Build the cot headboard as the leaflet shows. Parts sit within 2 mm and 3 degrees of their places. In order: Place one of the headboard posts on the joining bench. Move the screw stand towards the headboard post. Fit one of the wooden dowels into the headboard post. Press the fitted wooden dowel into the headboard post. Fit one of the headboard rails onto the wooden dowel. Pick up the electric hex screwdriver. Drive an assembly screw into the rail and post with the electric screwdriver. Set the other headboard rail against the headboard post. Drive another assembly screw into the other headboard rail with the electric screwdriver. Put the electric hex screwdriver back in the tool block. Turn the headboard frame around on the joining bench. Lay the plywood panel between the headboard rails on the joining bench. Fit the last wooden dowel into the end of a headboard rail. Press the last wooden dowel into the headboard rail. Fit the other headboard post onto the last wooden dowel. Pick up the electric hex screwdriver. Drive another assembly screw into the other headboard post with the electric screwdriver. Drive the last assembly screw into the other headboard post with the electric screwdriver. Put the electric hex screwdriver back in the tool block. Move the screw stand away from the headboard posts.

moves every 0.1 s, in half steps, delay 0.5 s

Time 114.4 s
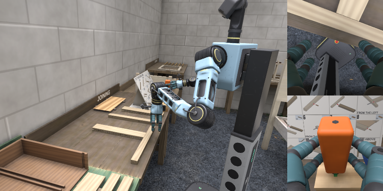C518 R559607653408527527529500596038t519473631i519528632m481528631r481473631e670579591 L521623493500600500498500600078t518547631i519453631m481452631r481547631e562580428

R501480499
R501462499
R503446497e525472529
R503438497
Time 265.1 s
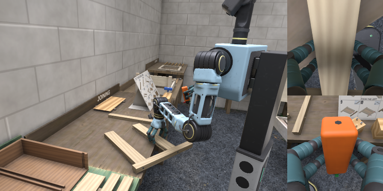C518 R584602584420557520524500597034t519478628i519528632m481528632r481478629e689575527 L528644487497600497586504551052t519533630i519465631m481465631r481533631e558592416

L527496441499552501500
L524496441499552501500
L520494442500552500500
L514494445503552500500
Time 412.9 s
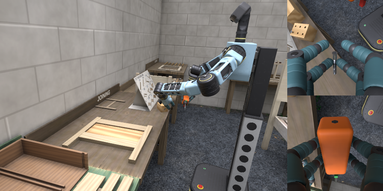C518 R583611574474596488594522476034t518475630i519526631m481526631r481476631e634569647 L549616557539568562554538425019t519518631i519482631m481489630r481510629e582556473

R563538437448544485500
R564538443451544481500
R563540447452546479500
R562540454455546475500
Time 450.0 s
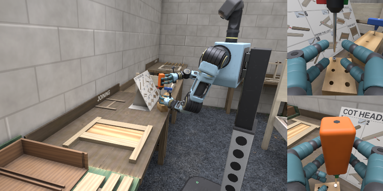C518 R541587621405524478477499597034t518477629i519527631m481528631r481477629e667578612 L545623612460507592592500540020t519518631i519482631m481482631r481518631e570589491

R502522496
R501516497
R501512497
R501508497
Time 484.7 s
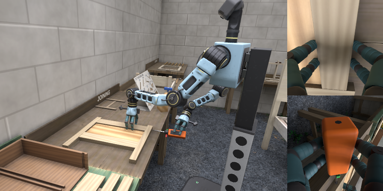C518 R559647511455558432484420442034t518478628i519528632m481529632r481479629e648592583 L486644528498600492527508596053t519533630i519464631m481464631r481533631e547580485

Ri501445454m501444454r501551461
Ri501445454m501444454r501551461
Ri501445454m501444454r501551461 Lt500462484i500556470m500556470r500446469
Ri501445454m501444454r501551461 Lt500483496i500527494m500527494r500473493
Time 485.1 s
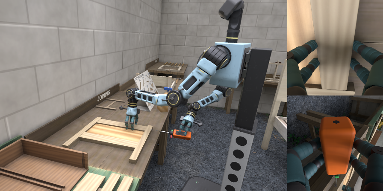C518 R567646508455556431484418444034t518476629i519527631m481527631r481477630e654592583 L486644528498600492527508596053t519533630i519464631m481464631r481533631e547580485

Ri501445454m501444454r501551461 Lt500501500i500499500m500499500r500501500
Ri501445454m501444454r501551461 Lt500503500i500497500m500497500r500503500
Ri501445454m501444454r501551461 Lt500505500i500496500m500496500r500505500
Ri501445454m501444454r501551461 Lt500513500i500489500m500489500r500513500
Ri501445454m501444454r501551461 Lt500512501i500488500m500488500r500513500
Ri501445454m501444453r501551460 Lt500508501i500488500m500487500r500509500
Ri501445454m501444453r501551460 Li500497500
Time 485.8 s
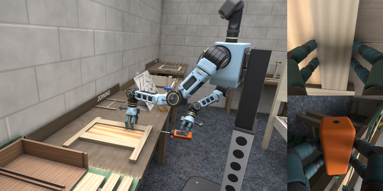C518 R567646508455556430484418445034t518476629i519527631m481527631r481477629e654592584 L486644528498600493527508596056t519534630i519462631m481462631r481534631e547580485

Ri501445454m501444453r501551460 Li500501500m500498500
Ri501445454m501444453r501551460 Li500503500m500502500
Ri501445454m501444453r501551460 L502480499m500504500
Ri501445454m501444453r501551460 L503456501i500502500
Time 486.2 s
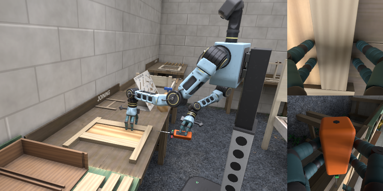C518 R567647508455556430484418445034t518476629i519527631m481527631r481477629e654592584 L486644528498600493527507596075t519545630i519454631m481455631r481544631e547581485

Ri501445454m501444453r501551460 L503436501m500504500
Ri501445454m501444453r501551460 L503426501e490494490
Ri501445454m501444453r501551460 L503442501m500502500
Ri501445454m501444453r501551460
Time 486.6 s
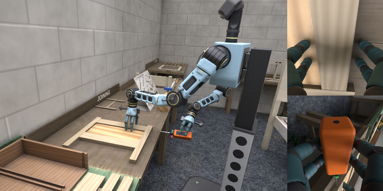C518 R567647508455556430484418445034t518476629i519527631m481527631r481477629e654592584 L486644528498600493527507596080t519547631i519451631m481448631r481547631e547581485

L502484499
hold
hold
L503498501
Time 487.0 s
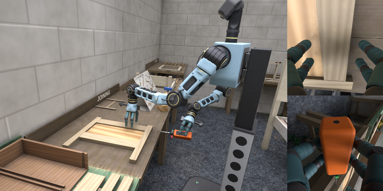C518 R567647508455556430484418445034t518476629i519527631m481527631r481477629e654592584 L486636528498600494527507596079t519547631i519452631m481452631r481547631e547581484

hold
hold
hold
hold
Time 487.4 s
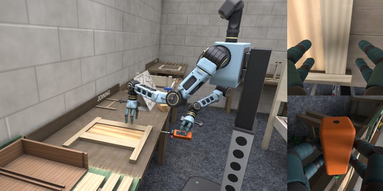C518 R567647508455556430484418445034t518476629i519527631m481527631r481477629e654591583 L486632528498600493527507596079t519547631i519452631m481453631r481547631e546580483

R527474501497502499500
R549448507495508496500
R547426536487522492500
R529416570481536486500e592482514
R508410596474546484500
R497410609472552481500
R493410612469554480500
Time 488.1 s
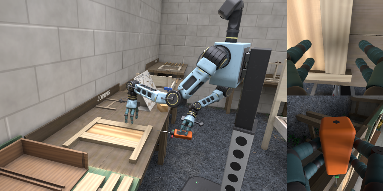C518 R568645508455555430484418445034t518476629i519527631m481527631r481477629e655591584 L486632528498600493527507596079t519547631i519452631m481453631r481547631e546580483

R492412615469554480500
R492412615469554480500
R492414615469554483500
R491416618467554484500 L503498501
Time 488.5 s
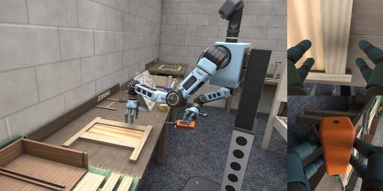C518 R573631519446552434468415459034t518476629i519527631m481527631r481477629e669589586 L486632528498600493527507596079t519547631i519452631m481453631r481547631e546580483

R491418621465554485500e540482484
R489422622464554486500e531486478
R490426623463556489500e525490476
R490428623463556492500e516494474
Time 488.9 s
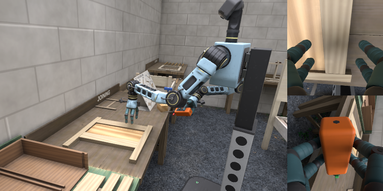C518 R571616540432549445448415490034t518476629i519527631m481527631r481477629e682584588 L486632528498600493527507596079t519547631i519452631m481453631r481547631e546580483

R490432626461556493500
R490436626459556494500
R489438629461556496500
R489442629460556498500
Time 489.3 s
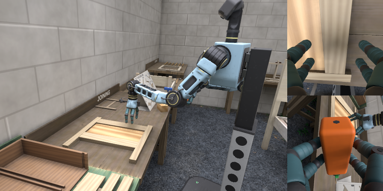C518 R569603560422546458442422523034t518476629i519527631m481527631r481477629e688581586 L486632528498600493527507596079t519547631i519452631m481453631r481547631e546580483

R489446632460554501500
R489450632457554505500
R488454634456554506500
R488460634457554508500e438530480
